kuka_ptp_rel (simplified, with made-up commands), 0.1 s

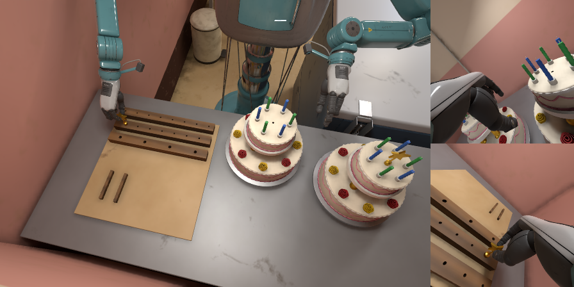R joints 68 64 -87 83 55 -37 41, 543 -427 100, 0 0 -100, 100 -7 0, 3, tips 15 34 124, 16 59 126, 7 43 74. L joints 48 53 -64 131 0 -79 82, 494 209 234, 47 -3 -88, -88 -14 -46, 38, tips 15 -11 124, 15 -83 126, 6 -44 74. Torso joints 409. Base. Camera 948 3 842, -44 -10 -89, -22 98 0

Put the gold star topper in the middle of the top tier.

R: PTP_REL {A1 -0.08, A2 0.02, A3 -0.02, A4 0.00, A5 -0.07, A6 0.09, A7 0.06}
R: GRIP(0.0)
R: SET_thumb({thumb_x 0.1, thumb_y 2.2, thumb_z 0.0})
R: SET_index({index_x 0.4, index_y -2.2, index_z 0.0})
L: GRIP(38.0)
